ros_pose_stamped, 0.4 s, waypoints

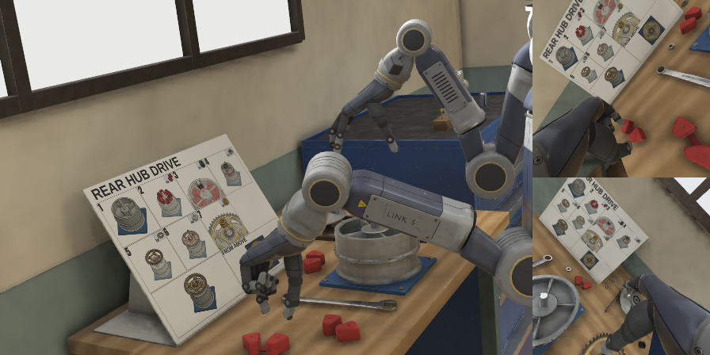R 453 -181 217, 0 0 -100, 100 0 0, 96, tips 15 -12 123, 21 106 124, 4 106 125, -13 107 122, -28 104 102. L 529 256 72, 7 14 -99, -91 41 0, 18, tips 15 -23 124, 15 -69 126, 6 -43 74, -10 -40 66, -22 -39 60. Base. Camera 171 1263 544, 32 -92 -24, -95 -29 -12
right_pose: {position: {x: 0.4527, y: -0.1812, z: 0.2170}, orientation: {x: -0.707, y: -0.707, z: 0.001, w: 0.001}}
right_gripper: {position: 0.0960}
right_thumb: {thumb_x: 0.0149, thumb_y: -0.0120, thumb_z: 0.1231}
right_index: {index_x: 0.0211, index_y: 0.1056, index_z: 0.1242}
right_middle: {middle_x: 0.0039, middle_y: 0.1062, middle_z: 0.1253}
right_ring: {ring_x: -0.0126, ring_y: 0.1067, ring_z: 0.1216}
right_little: {little_x: -0.0282, little_y: 0.1043, little_z: 0.1022}
left_pose: {position: {x: 0.5289, y: 0.2561, z: 0.0718}, orientation: {x: -0.540, y: 0.838, z: 0.043, w: 0.067}}
left_gripper: {position: 0.0180}
left_thumb: {thumb_x: 0.0150, thumb_y: -0.0233, thumb_z: 0.1242}
left_index: {index_x: 0.0153, index_y: -0.0693, index_z: 0.1255}
left_middle: {middle_x: 0.0063, middle_y: -0.0433, middle_z: 0.0742}
left_ring: {ring_x: -0.0098, ring_y: -0.0402, ring_z: 0.0659}
left_little: {little_x: -0.0216, little_y: -0.0392, little_z: 0.0595}
base: {forward: 0.0000, left: 0.0000, turn_left: 0.000}

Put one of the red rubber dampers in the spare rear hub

right_pose: {position: {x: 0.4525, y: -0.1812, z: 0.2171}, orientation: {x: -0.707, y: -0.707, z: 0.000, w: 0.000}}
left_pose: {position: {x: 0.5288, y: 0.2570, z: 0.0239}, orientation: {x: -0.544, y: 0.836, z: 0.044, w: 0.066}}
left_thumb: {thumb_x: 0.0148, thumb_y: -0.0234, thumb_z: 0.1238}
left_index: {index_x: 0.0147, index_y: -0.0698, index_z: 0.1254}
left_middle: {middle_x: 0.0061, middle_y: -0.0431, middle_z: 0.0734}
left_ring: {ring_x: -0.0099, ring_y: -0.0402, ring_z: 0.0660}
left_little: {little_x: -0.0214, little_y: -0.0392, little_z: 0.0596}
base: {forward: 0.0001, left: 0.0000, turn_left: 0.000}
